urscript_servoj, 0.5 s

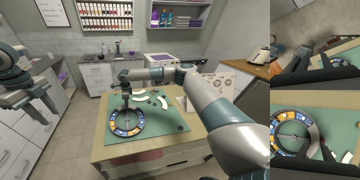R joints 93 23 -100 90 -88 81 -14, 644 -88 894, 0 0 -100, 98 -17 0, 50. L joints 116 55 -95 124 -69 95 -41, 472 273 1090, 0 0 -100, 94 -34 0, 44. Torso joints 679. Base. Camera 141 -21 1419, 78 -21 -60, -26 -97 0
servoj([1.6159, 0.4068, -1.7450, 1.5714, -1.5335, 1.4149, -0.2389]) # right
rq_move(156) # right
servoj([2.0229, 0.9626, -1.6653, 2.1575, -1.2081, 1.6580, -0.7178]) # left
rq_move(168) # left
set_torso([0.679])
set_base([0.000, 0.000, 0.0000])

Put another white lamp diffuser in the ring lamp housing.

servoj([1.6525, 0.5118, -1.7176, 1.4905, -1.4959, 1.4714, -0.4776]) # right
set_base([0.000, 0.000, 0.0002])
